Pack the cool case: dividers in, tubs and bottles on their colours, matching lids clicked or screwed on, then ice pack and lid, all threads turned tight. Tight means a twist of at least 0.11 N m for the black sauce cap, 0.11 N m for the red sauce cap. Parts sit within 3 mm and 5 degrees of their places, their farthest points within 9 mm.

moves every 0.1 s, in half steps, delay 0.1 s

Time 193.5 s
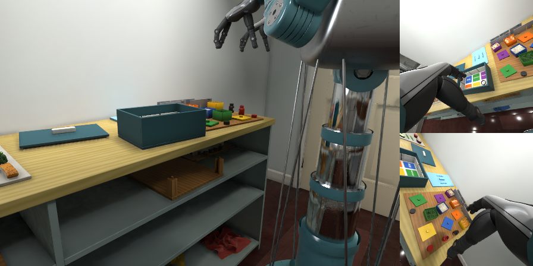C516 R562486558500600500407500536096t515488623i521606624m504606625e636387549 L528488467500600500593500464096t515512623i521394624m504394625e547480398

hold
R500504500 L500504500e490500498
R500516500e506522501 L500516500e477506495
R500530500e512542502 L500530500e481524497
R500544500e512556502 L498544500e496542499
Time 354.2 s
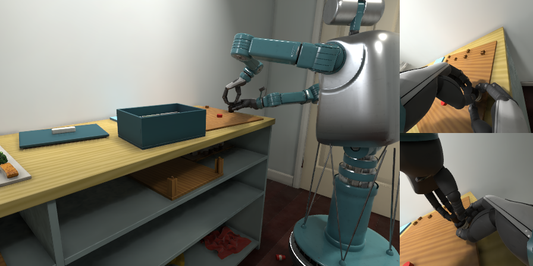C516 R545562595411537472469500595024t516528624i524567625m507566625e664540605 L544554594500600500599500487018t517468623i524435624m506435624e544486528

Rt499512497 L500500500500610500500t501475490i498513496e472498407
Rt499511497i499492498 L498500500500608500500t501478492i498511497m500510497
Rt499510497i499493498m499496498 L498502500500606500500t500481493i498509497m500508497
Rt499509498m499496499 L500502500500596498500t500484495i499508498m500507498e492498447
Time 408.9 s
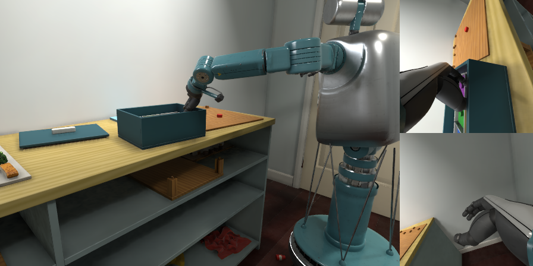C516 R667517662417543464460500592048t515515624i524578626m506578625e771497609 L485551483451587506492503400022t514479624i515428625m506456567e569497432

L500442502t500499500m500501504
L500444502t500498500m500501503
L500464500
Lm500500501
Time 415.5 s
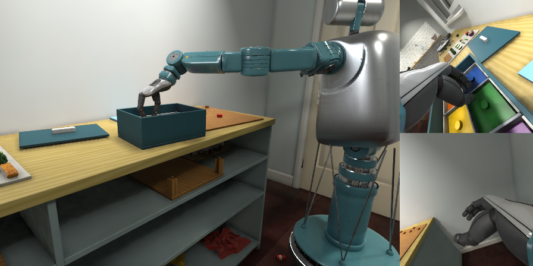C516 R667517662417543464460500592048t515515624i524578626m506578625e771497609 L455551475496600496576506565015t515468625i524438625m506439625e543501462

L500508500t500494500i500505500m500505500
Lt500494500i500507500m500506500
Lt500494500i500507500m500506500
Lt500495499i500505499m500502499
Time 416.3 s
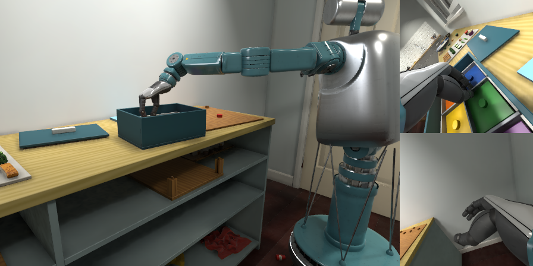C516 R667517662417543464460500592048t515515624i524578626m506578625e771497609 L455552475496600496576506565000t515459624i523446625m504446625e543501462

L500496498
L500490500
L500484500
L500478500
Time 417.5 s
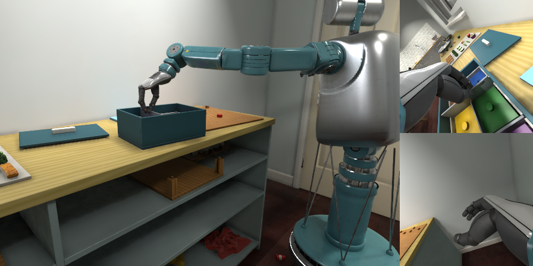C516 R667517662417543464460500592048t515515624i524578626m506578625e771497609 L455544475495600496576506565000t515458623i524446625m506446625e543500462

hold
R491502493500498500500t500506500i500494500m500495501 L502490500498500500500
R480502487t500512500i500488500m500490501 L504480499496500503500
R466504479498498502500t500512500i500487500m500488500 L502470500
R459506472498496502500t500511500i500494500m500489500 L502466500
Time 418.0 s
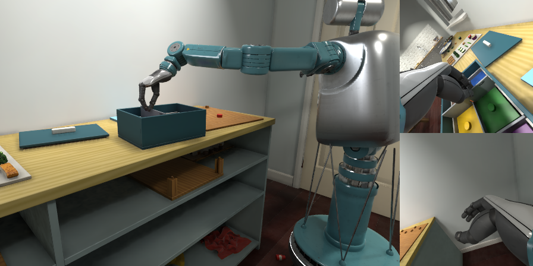C516 R665517661417543464460500591037t515520625i524572626m506573626e770497609 L455542475495600495576508565000t516458623i524446625m506446625e543499462

R450508465498496502500t500504500i500495500m500494500 L500460500
R446508462499496504500i500498500m500499500 L500456500
R444508462499496504500t501508497i500493498m500496498 L500454500
R444508462499496504500t500502500i500498500m500499500 L500454500
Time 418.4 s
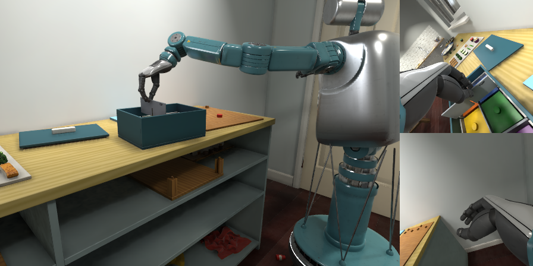C516 R655519654418541461457500590019t515529625i524564626m506564626e767497613 L455534475494600495576508565000t516458623i524446625m506446625e543498462

R444508462496496503500t500505499i500497499m500497499 L500454500
R444508462496496503500t501511497i499494499m500494498 L502456502
R446508464499496504500t500498500i500501500m500501500e467490533 L512472512502504500500
R448508463499494504500 L522486525506508499500
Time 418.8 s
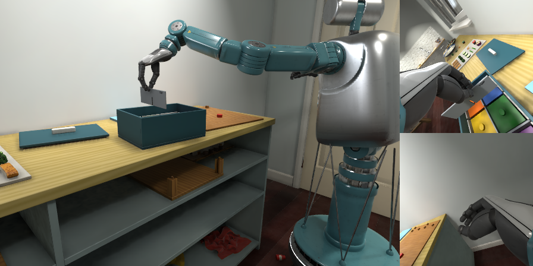C516 R642521645418538457454501589004t516539622i523557624m506558624e761496619 L455523476494600495576508565000t516458623i524446625m506446625e542497465

R448506461499494504500 L538492541512514500500
R444510462496496503500t500497501 L553490559516520500500
R444508464496498503500t500499501 L565488571520524499500
R444506464499496504500 L572486578522526499500e526480456
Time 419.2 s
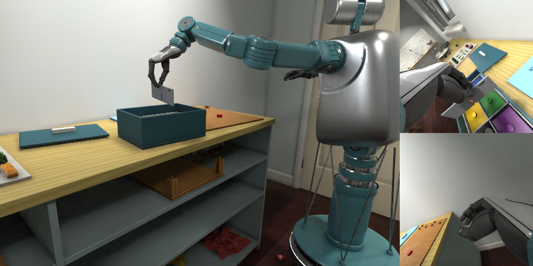C516 R630522637419535454451501587015t515532624i524562625m506562625e754498626 L464521486494600504583503556000t516458623i524446625m506446625e545494458

R446506464499496504500e453534525 L575486582524526496500
R444508464499496504500e451534524 L575488584526528496500
R444506462499496504500e446536520 L575486582526528498500
R446508462497496505500e444538518 L575486582524528498500
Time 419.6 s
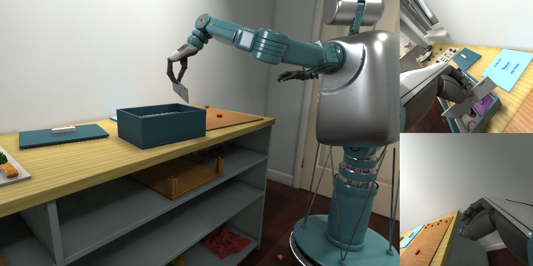C516 R619523629419532451448500585015t515531624i524562625m506563625e744505631 L480519503497598521592494539000t516458623i524446625m506446625e550490450

R444508462497496505500 L571488580524528498500
R444510462499496504500 L566492579526528496500
R444508462498496502500 L561496570526530496500
R446508462498496502500 L556502564526530498500
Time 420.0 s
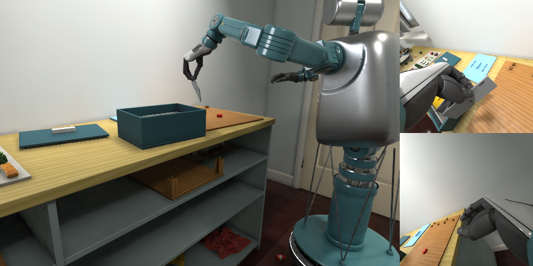C516 R607525621420529447445500584015t515531624i524562625m506563625e732513635 L495516520504593537598488518000t516458623i524446625m506446625e554488446

R444508462499496504500 L554506561528530498500
R444508462499496504500 L552506561528530498500
R444508462497496505500e437526497 L551504559526530498500t507456468i493526485m498524483
R444508462e439524495 L551506559526532498500
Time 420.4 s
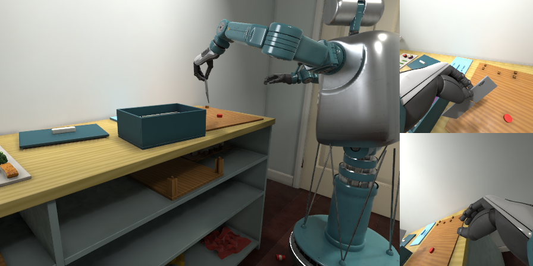C516 R595526613421526444442500582015t515531624i524562625m506563625e719521635 L506517533515584551599486494000t516458623i524446625m506446625e557487443

R446508462498496502500 L552506561526532498500
R446508462499496504500 L552506561526530500500
R444508464499496504500 L552506561526530500500
R444508462499496504500 L552506561526530498500
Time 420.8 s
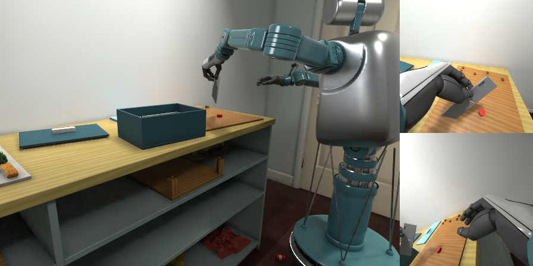C516 R583528604422523442440500580015t515531624i524562625m506563625e706526634 L518518546528574561595489470000t515458623i524446625m506446625e557488442

R444508462498496502500 L550506561526530498500
R444508462498496502500e440516479 L552506561526530498500
R444508462497496505500e442514476 L549506559526528498500
R446508462497496505500 L547506556524526498500
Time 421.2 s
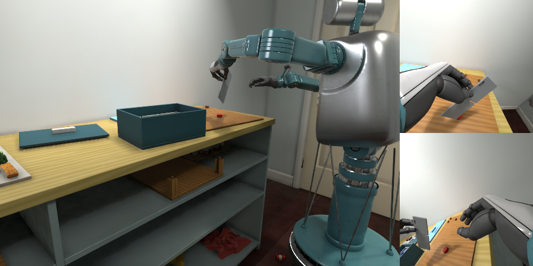C516 R571530596424521439437499578015t515531624i524562625m506563625e693531629 L529519559543562566586495449000t515458623i524446625m506446625e554490445

R446510462499496504500 L540506549520524499500
R446508462498496502500 L532504540516520500500
R448508461498498502500 L523504529512514498500
R452510461 L515502520508508499500
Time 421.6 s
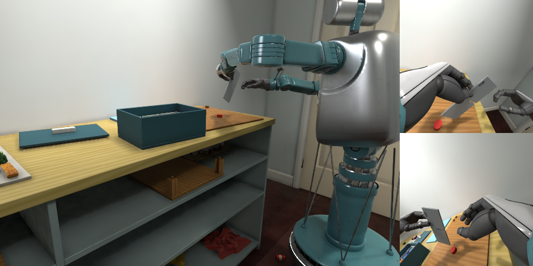C516 R561531589425518437435499576015t515531624i524562625m506563625e681534623 L537520568553553566577502436000t515458623i524446625m506446625e550493451

R460510465500500500500 L508500511504504499500
R468506472e466500477
R477504479
R484504486
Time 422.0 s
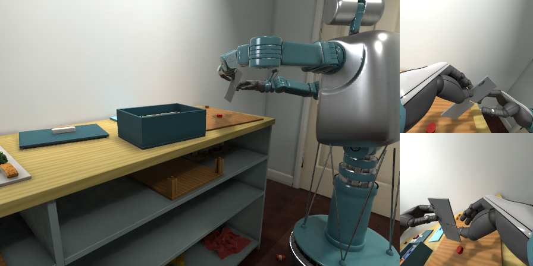C516 R552533582425517436435499576015t515531624i524562625m506563625e672536616 L539520571556550566575504434000t515458623i524446625m506446625e548494453

R493504493
R498500498
hold
hold
R488506486498506500500
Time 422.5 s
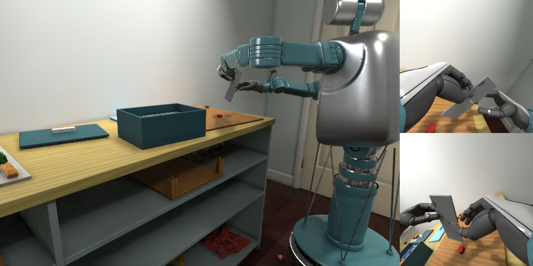C516 R550533580425518436435499576015t515531624i524562625m506563625e670536615 L539520571556550566575504434000t515458623i524446625m506446625e548494453

R476510473498510500500 Lt507456469m498524484
R471510470e471510466
R475508480t500503500i500498500m500498500e474490486
R484504488t500505500i500496500m500496500e481486495
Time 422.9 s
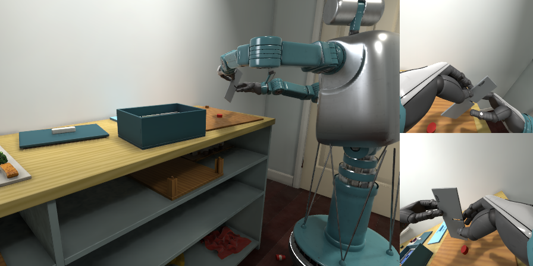C516 R546535576422517439438500579015t515531624i524562625m506563625e666539609 L539520571556550566575504434000t515458623i524446625m506446625e548494453

R491502493t500505500i500496500m500496500e490490500
Rt500505500i500495500m500496500e496494501
Rt500505500i500495500m500496500
Rt500505500i500495500m500496500
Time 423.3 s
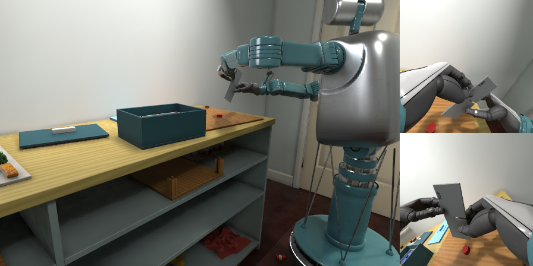C516 R544535575422517439438500579004t515538625i524557625m506558625e663537608 L539520571556550566575504434000t515458623i524446625m506446625e548494453

Rt500505500i500498500m500496500
Rt500500499i500500499m500498500
Rt502521491i497489495m499492495
Rt505539477i495480490m498483489
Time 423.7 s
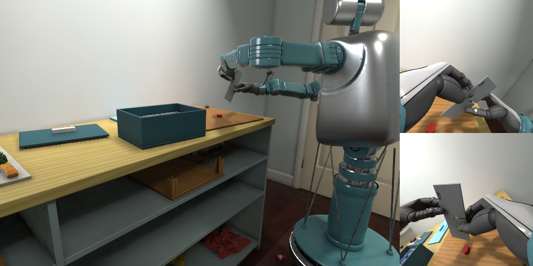C516 R544535575422517439438500579001t515539625i524555625m506555626e663537608 L539520571556550566575504434000t515458623i524446625m506446625e548494453

Rt508549465i493473486m498477484 Lt504465479i495520489m498519488
L500500498t501487495i498507497m499507497
Lt500501500i500499500m500499500
Lt500501500i501499500
